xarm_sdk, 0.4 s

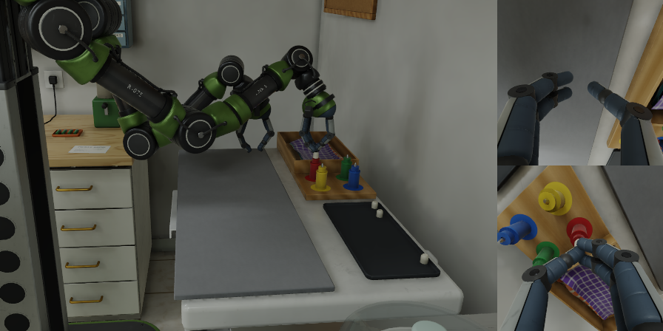R 686 4 114, 0 0 -100, -87 50 0, 0, tips 0 -3 144, 12 5 145, -12 3 146. L 530 122 80, 0 0 -100, 100 1 0, 19, tips 0 18 145, 12 -17 146, -12 -17 146. Base. Camera 342 -1245 513, 12 93 -34, 99 -12 2
right.set_servo_cartesian([686.0, 4.0, 114.0, -179.9, 0.1, -119.9])
right.set_gripper_position(0)
right.move_thumb(0.0, -3.2, 143.9)
right.move_index(11.5, 4.6, 145.3)
right.move_middle(-11.5, 3.1, 146.0)
left.set_servo_cartesian([529.9, 122.0, 80.3, 179.9, 0.0, 90.7])
left.set_gripper_position(125)
left.move_thumb(0.0, 18.4, 145.0)
left.move_index(11.5, -17.3, 146.1)
left.move_middle(-11.5, -17.3, 146.1)
base.move(0.0, 0.0, 0.0)

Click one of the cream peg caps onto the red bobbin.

right.set_servo_cartesian([684.0, 4.5, 101.3, -180.3, -0.1, -119.8])
right.move_thumb(0.0, 2.0, 141.7)
right.move_index(11.5, 0.6, 143.8)
right.move_middle(-11.5, -1.9, 144.0)
left.set_servo_cartesian([530.2, 122.4, 80.1, 179.9, -0.1, 90.7])
left.set_gripper_position(130)
left.move_thumb(0.0, 18.5, 145.0)
left.move_middle(-11.5, -17.3, 146.0)
base.move(0.0, 0.1, 0.0)
